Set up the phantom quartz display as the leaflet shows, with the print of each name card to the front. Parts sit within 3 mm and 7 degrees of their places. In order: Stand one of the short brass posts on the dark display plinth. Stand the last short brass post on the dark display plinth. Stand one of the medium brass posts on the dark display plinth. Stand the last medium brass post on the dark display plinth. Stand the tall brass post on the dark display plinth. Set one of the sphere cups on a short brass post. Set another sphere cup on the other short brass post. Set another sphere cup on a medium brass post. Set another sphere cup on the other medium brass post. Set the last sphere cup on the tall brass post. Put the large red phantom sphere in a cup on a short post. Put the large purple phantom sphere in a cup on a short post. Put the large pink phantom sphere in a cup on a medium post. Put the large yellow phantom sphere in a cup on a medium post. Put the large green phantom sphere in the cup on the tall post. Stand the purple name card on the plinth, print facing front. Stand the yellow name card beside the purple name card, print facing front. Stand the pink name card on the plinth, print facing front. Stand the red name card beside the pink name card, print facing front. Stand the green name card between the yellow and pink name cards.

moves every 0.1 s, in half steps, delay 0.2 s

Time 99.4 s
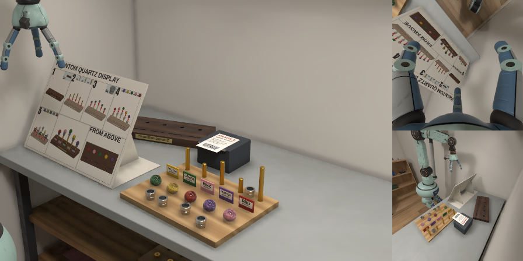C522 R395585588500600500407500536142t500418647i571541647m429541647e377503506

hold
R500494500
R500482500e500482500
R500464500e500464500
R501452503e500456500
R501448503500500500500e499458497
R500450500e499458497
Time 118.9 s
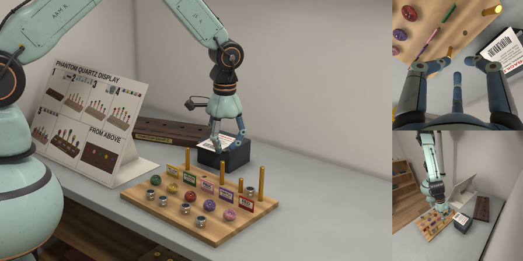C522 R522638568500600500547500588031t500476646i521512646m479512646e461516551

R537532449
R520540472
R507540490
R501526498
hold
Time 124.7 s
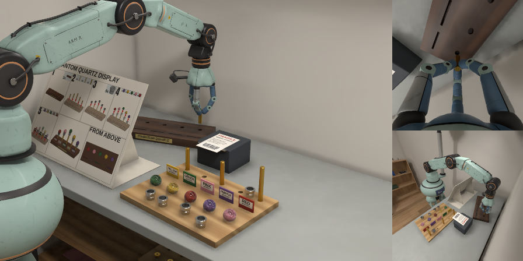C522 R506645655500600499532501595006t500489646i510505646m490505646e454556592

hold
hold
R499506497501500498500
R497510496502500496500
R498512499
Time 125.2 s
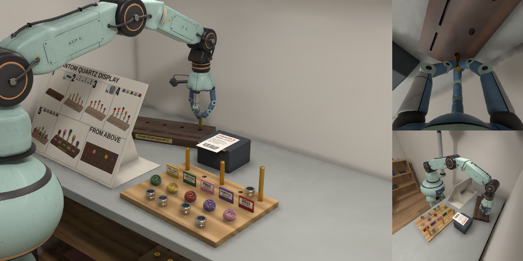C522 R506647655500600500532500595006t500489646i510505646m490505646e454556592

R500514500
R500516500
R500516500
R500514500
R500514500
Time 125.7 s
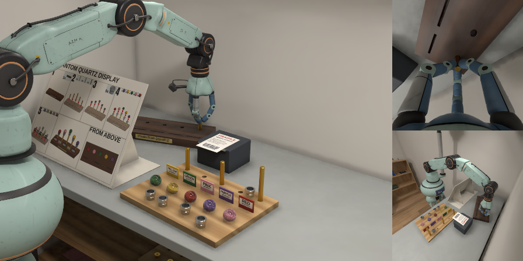C522 R506651655501600501532499595006t500489646i510505646m490505646e454556592

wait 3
Rt500509495i488494494m512493493
Rt500503499i496498498m504498498
Rt500499500i501500500m499500500
Rt500497500i503502500m497501500
Rt500495500i504502500m496502500
Rt500488500i510506500m491506500
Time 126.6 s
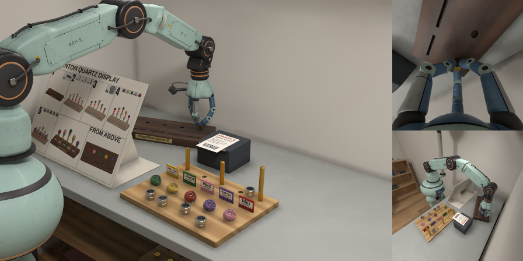C522 R506653655502600501532499595008t500488646i511506646m489506646e454558592

Rt500490500
Ri506504500
Rt500499501
hold
hold
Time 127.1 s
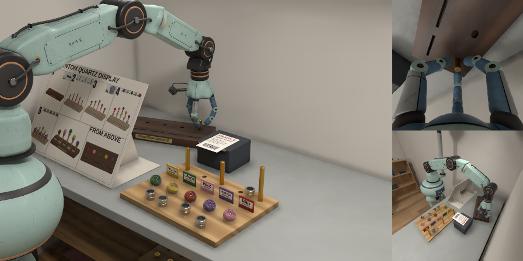C522 R506653655501600501532499595031t500476646i520511646m480512646e454558592

hold
R500498500
R500494500
R500490500
R501476498
R500464496
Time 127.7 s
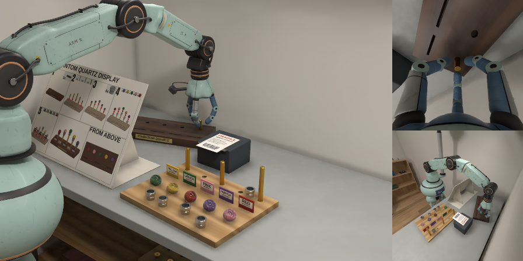C522 R506652655502600501532499595032t500476647i521512646m479512646e454558592

R498466477500502500500
R495472455500506500500
R491474429500514500500
R488478410499520502500
R487480401499522502500
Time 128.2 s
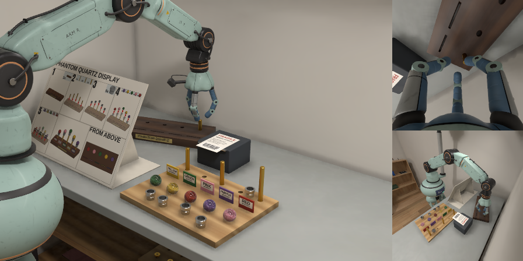C522 R505645648502600501536498593032t500477647i521512646m479512646e453547589

R488482399499526502500
R486482398499528502500
R486482398499528502500
R487482396496528503500
R487484396496528503500
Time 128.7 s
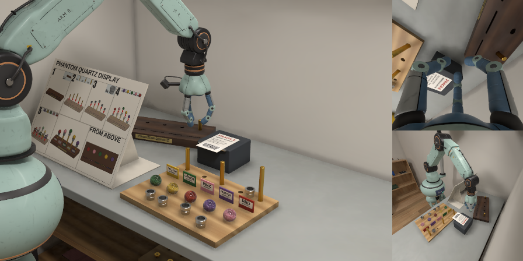C522 R501639620501600501557498582032t500477647i521512646m479512646e451524576

R488486399499524502500
R489488406499520502500
R490494424497512501500
R492504443497506501500
R496520467
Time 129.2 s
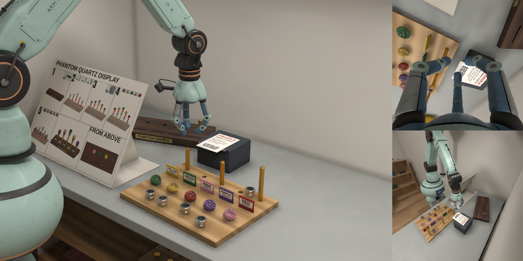C522 R497636593500600501574499567032t500477647i521512646m479512646e448511562

R500528487
R500520496
R500506500
hold
hold
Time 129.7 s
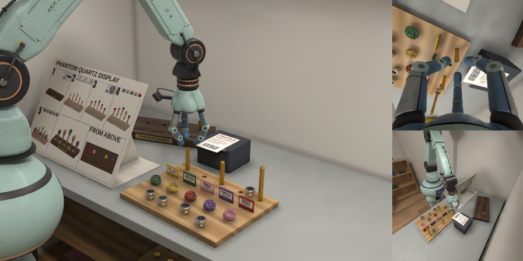C522 R497640587500600500575500566032t500477647i521512646m479512646e450510560

hold
R501512498
R499524497
R499528497
R500528500
R500524500
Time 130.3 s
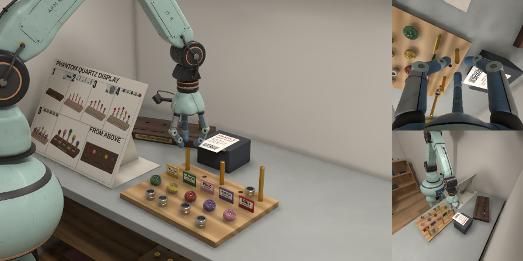C522 R497642586500600500575500566032t500477647i521512646m479512646e451512560

R500518500
R500510500
hold
hold
Rt500507500i496498501m504497501
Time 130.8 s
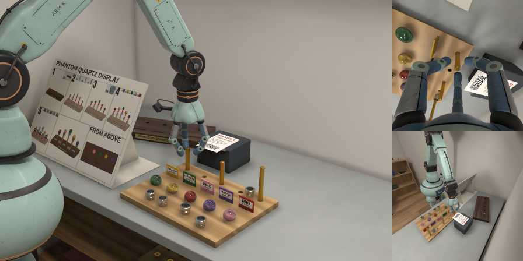C522 R497648586500600500575500566032t500477647i521512646m479512646e453515562

Rt500512500i491495501m510494501
Rt500509500i490494500m510494500
Rt500506499i495497499m506497499
Ri498499499m503498499
Rt500506497i494496496m507496496
Rt500510495i487493493m513493493
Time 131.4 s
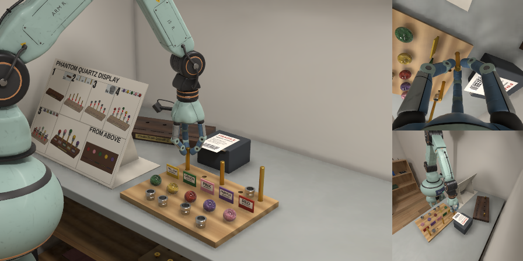C522 R497648586500600500575500566011t500487647i512507647m488507647e453515562

Rt500515492i482490489m518490488
R500498500i482490488m518489488
R500488500i482490489
R499478502i483491489m517490489
R494472513t500513493i483491490
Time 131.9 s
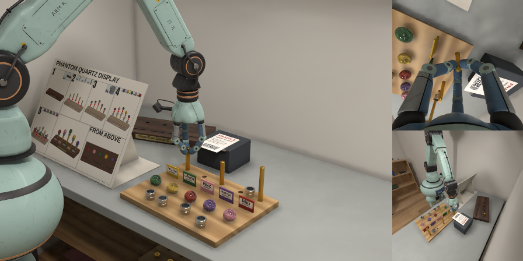C522 R497648586500600500575500566006t500490645i511506645m490506646e453515562

R486474529500498500500i484491490
R476478555500494500500t500512494m516491490
R468484576500490500500
R462488588500486500500
R457490595500482500500i485492491m515491491
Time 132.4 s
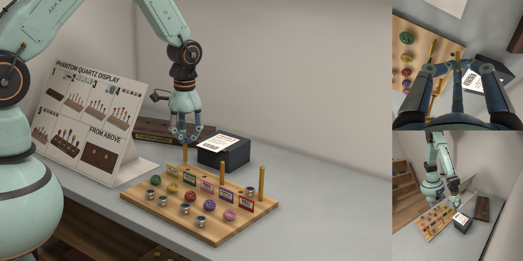C522 R494642593500600500573500568006t500490646i511506645m490506646e449512563

R456492597502480501500t500511494
R457492599502478501500m514492491
R458492597502478501500i486493492
R455492598502478501500
R457490595500478500500
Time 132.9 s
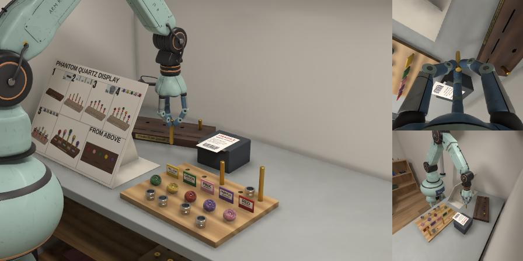C522 R483639619500600500561500579006t500490646i511506645m490506646e442515574

R456492597500478500500
R458492597502480501500t500510495m514492492
R458492597502482501500
R458494593502484501500
R459496591502486501500i487493493
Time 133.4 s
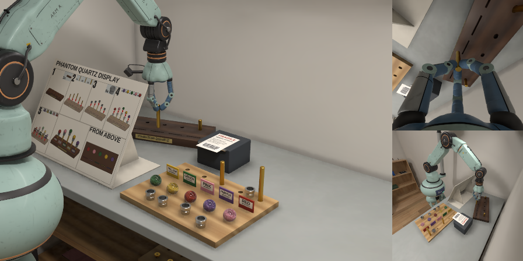C522 R471636646500600500543500590006t500490646i511506645m490506646e436523587

R467502575500490500500
R474510559500494500500m513493492
R487520532
R494528513t500509495i488494493m512493493
R499520502
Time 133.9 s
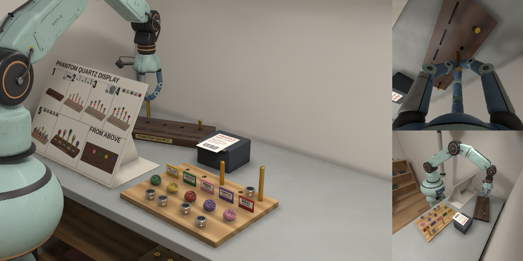C522 R461636668500600499533501595006t500490646i511506646m490506646e431535598

hold
hold
hold
hold
hold
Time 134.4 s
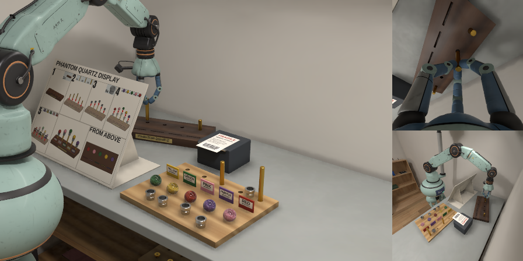C522 R461640670500600500532500595006t500490646i511506646m490506646e431538599

hold
R500504500503500499500
R501508498504500500500
R501510498
R501514498
R500514500
R498514499
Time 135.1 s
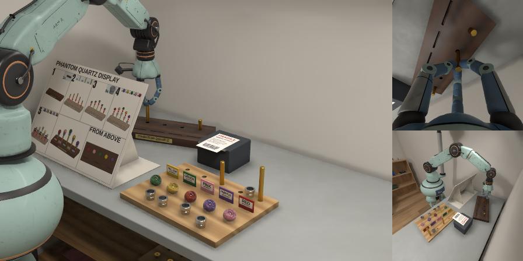C522 R461642670500600502532498595006t500490646i511506646m490506646e432538599

R498516499
R500514500
R502508501
hold
hold
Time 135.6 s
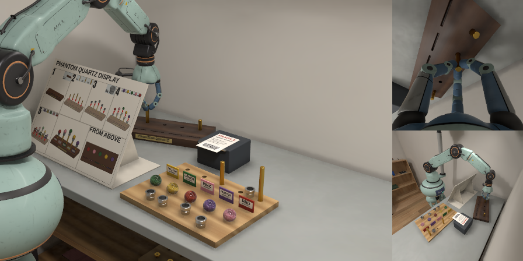C522 R461646670500600502532499595006t500490646i511506646m490506646e432540600

Rt500507497i490496495m510495495
Rt500502499i497499498m503498498
Rt500499500i501500500m499500500
Rt500497500i503501500m497501500
Rt500495500i504502500m496502500
R499500502t500487500i510506500m490506500
Rt500489500i508505500m492505500
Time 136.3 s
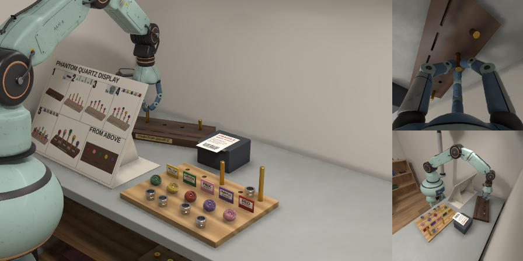C522 R461646670500600502532498595011t500488646i513507646m488507646e432540600

Ri505503500
Ri501501501
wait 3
R500498500
R500494500
R501490498
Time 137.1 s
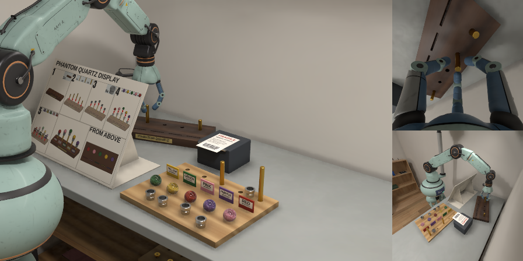C522 R461646670500600502532498595032t500476646i521512647m479512646e432540600

R501476498
R502464496
R512466479
R524478458
R536486438
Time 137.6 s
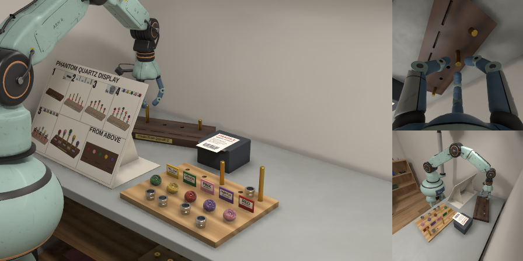C522 R461641670500600502532498595032t500476646i521512647m479512646e432537599

R547490420
R551494411
R555496407
R556496405
R555496404
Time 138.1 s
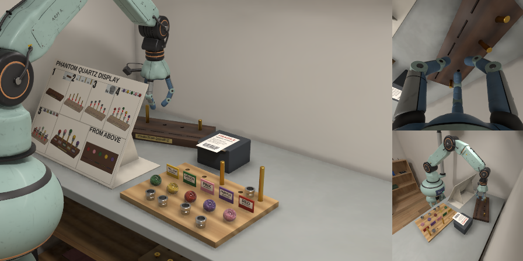C522 R471637651500600502532498595032t500476646i521512647m479512646e436525589

R554496406
R555496407496500498500
R555496409
R555496407
R555498407
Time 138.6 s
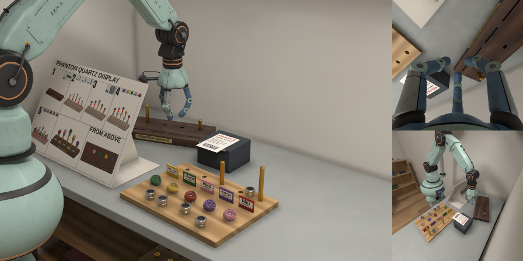C522 R486636625500600502532498595032t500476646i521512647m479512646e443517576

R554498406
R554498406497500501500
R555496407
R554496406
R553496408
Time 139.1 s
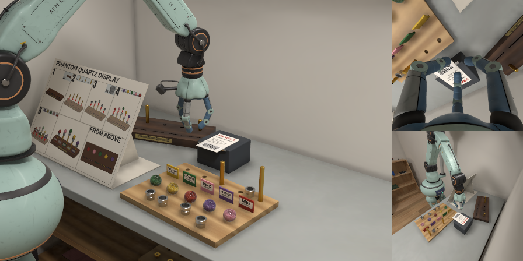C522 R501636599500600501532499595032t500476646i521512647m479512646e450513563

R553498408
R551500411498500499500
R544506426
R534512443
R520524467
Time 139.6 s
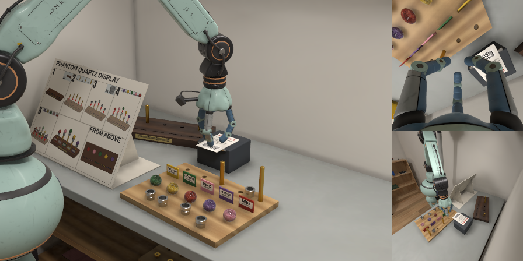C522 R515635573500600501532499595032t500476646i521512647m479512646e457513552

R509530486498500499500
R502520496
hold
hold
hold
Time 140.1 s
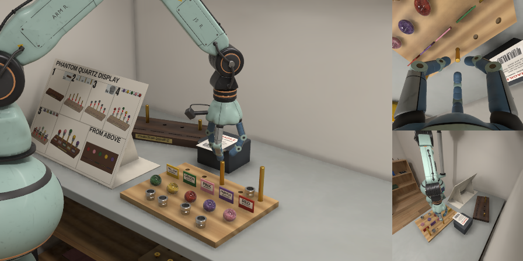C522 R520640565500600500532500595032t500476646i521512647m479512646e462517549

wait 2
R499512502
R497524501
R498528499
R500526500
R500522500
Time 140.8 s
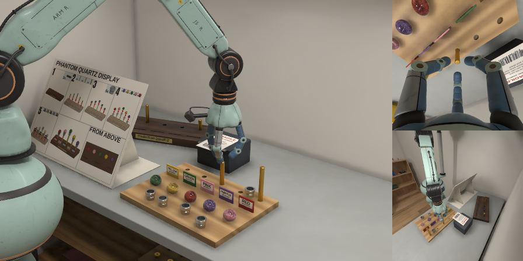C522 R520643565500600500532500595032t500476646i521512647m479512646e463518549

R500516500
R500510500
hold
hold
hold
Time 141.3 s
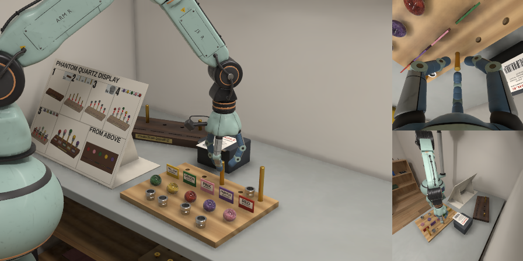C522 R520648565500600500532500595032t500476646i521512647m479512646e465521550

Rt500511501i489494500m510495501
hold
Rt500511500i493496500m510494500
Rt500509496i488493494m512493494
Rt500502499i498499499m503498499
Rt500504498i494496497m506496497
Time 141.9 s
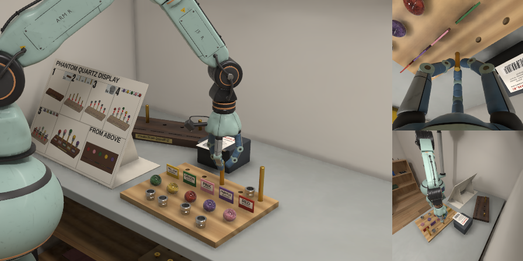C522 R520648565500600500532500595011t500487647i512507647m488507647e465521550

Rt500508496i490494494m510494494
Rt500513494i484491491m515491490
R500492500t500512494i485492491m514492491
R500482500t500508497i490495495m509494495
R500468500t500507497i491495495
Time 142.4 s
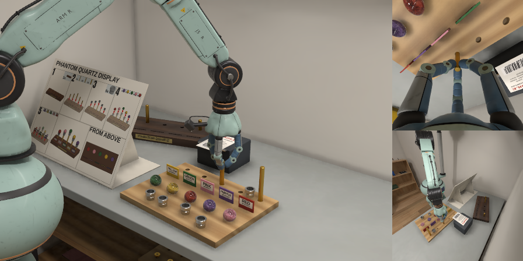C522 R520648565500600500532500595007t500488646i510505646m490506646e465521550

R497454501
R496436509
R489420519
R480420537
R470438554
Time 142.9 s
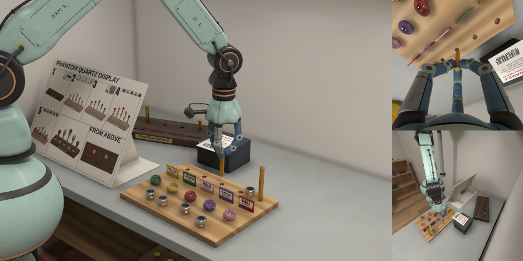C522 R520638566500600500532500595007t500488646i510506646m490506646e460515549

R459464571
R452486583
R449500589
R448506595i492495495m509495495
R453508595m508495495
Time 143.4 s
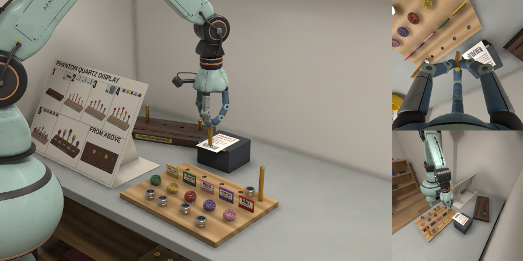C522 R510624582500600500532500595007t500488646i510506646m490506646e449507553

R456510597
R463508597
R468508600
R473508602t500508496i491494495m510494495
R478508602i490494495
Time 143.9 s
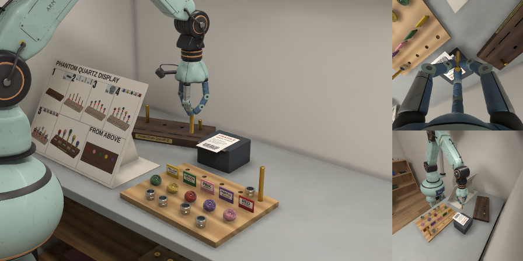C522 R498626608500600499532501595007t500488646i510506646m490506646e445511566

R482508602
R488508605
R490512604
R491516602t500507496i492495495m508494495
R492524591
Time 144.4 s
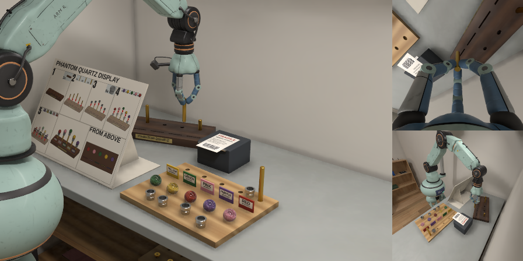C522 R493628637500600499532501595007t500488646i510505646m490506647e445523580

R494534573t500506497i493496496m507495496
R497542547t500507496i492496495m508494495
R499546521t500509496i490495495m510493494
R500534504i490494494
R500514500t500510495i489494494m512493493
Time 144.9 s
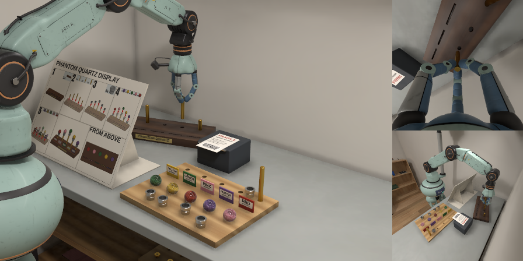C522 R491636659500600499532501595007t500488646i510505646m490506647e446543593

Rm511493493
Rt500509495i490494494
Rm510493494
R501500498
hold
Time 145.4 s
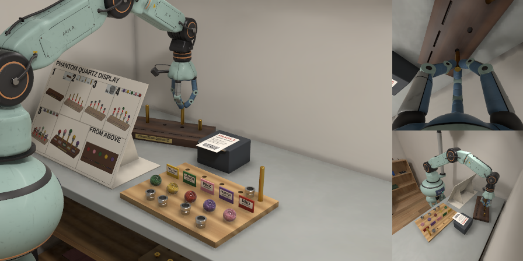C522 R491640660500600500532500595007t500489646i510505646m490506646e446545594

R500502500t500510495i489494493m511492493
R498506499
R499510497
R499514497
R500514500i488493493m512492492
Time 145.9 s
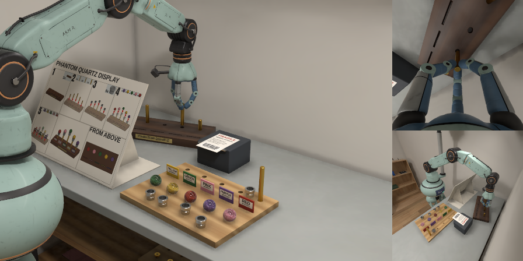C522 R491641660500600500532500595007t500489646i510505646m490506646e446545594

R499514502
R500514500
R500516500
R500512500
hold
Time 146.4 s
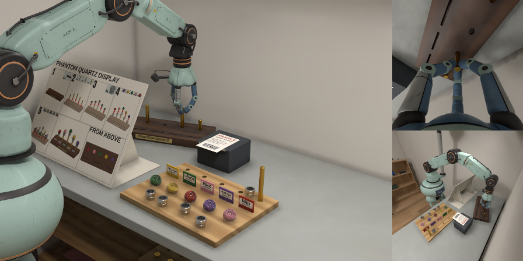C522 R491645660500600500532500595006t500489646i510505646m490506646e446547595

Rt500511494m513491492
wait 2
Rt500506497i493496496m507495496
Rt500499500i499500500m501500500
Rt500498500i502501500m498501500
Rt500496500i504502500m497502500
Rt500490500i509505500m491505500
Rt500490500i509506500m491505500
hold
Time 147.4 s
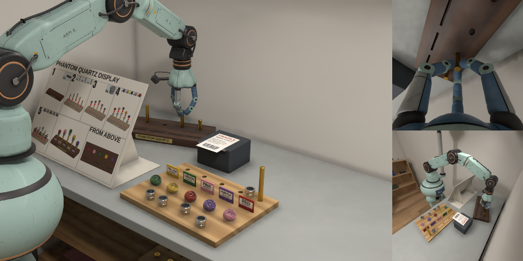C522 R491646660500600500532500595011t500486646i512506646m488507647e447548595

hold
hold
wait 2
R500498500
R500496500
R500494500
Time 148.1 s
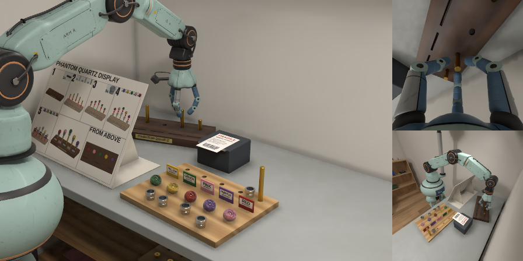C522 R491646660500600500532500595032t500476646i521512646m479512647e447548595

R501484498
R501468498
R505464489
R514470471
R525478448
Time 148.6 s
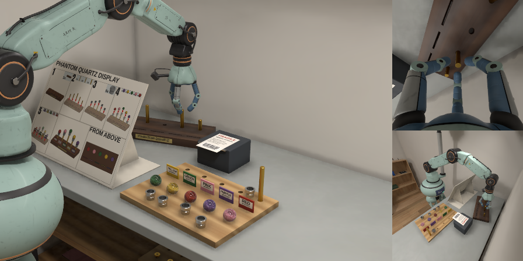C522 R491642660500600500532500595032t500476646i521512646m479512647e446546594

R534484428
R541488413
R545488406
R545490406
R545490406
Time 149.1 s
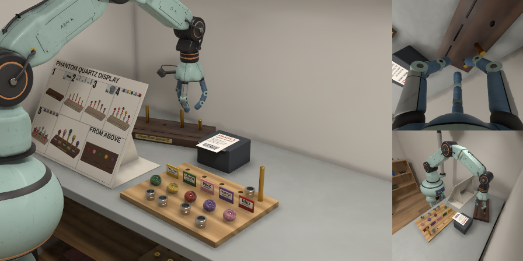C522 R498636644500600500532500595032t500476646i521512646m479512647e449534585

R546490404
R544490403
R543492405
R546492404
R546492404
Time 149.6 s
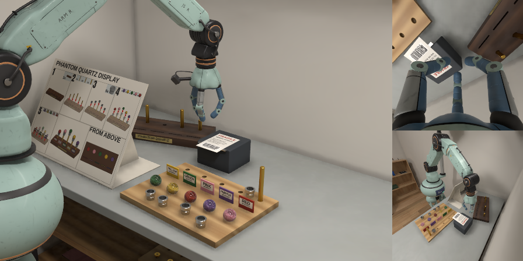C522 R510634617500600501532499595032t500476646i521512646m479512647e454524572

R543490405
R543492405
R545492406
R546492404
R545490402
